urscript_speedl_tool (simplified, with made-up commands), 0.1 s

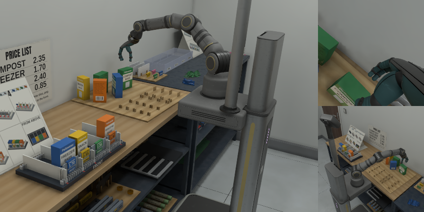R -154 571 2166, 9 99 -6, -82 11 56, 51, tips 12 7 104, 17 71 105, 3 71 105. Base. Camera 757, 2 36 93, 100 -6 0

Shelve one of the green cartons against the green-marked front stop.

speedl(in_tool([-0.008, 0.012, 0.064, 0.00, 0.00, 0.00]), a=5)
rq_move(95)
set_thumb([0.000, 0.000, 0.000])
set_index([0.000, 0.000, 0.000])
set_middle([0.000, 0.000, 0.000])
set_base([0.000, 0.000, 0.00])
